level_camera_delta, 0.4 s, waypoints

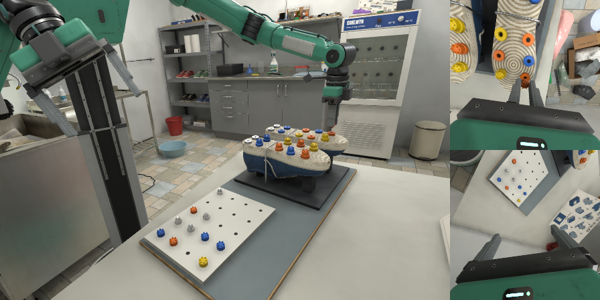R -204 74 384, 46 88 -10, 86 -42 30, 110. L 344 247 783, -1 100 -1, 64 1 76, 17. Base. Camera 439, -3 38 92, 100 7 0

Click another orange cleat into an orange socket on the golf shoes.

R501500500 L500526499500500499483 B500500500
